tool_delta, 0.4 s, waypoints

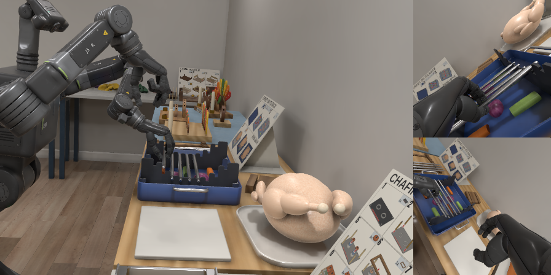R -140 167 1156, 0 100 0, 88 0 48, 32, tips 15 23 124, 23 71 125, 7 70 126, -10 40 66, -21 39 60. L -116 396 1486, 31 95 0, -95 31 -2, 7, tips 15 -36 125, 21 -58 125, 4 -58 126, -12 -56 121, -28 -54 109. Base. Camera 1349, 2 21 98, 100 -8 0

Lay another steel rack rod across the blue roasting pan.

R500500500500500500499t500501500i501500500m500499500l500500500 L498503510500497501493t499486495i500507498m499503499r500502499l500500500 B501500500
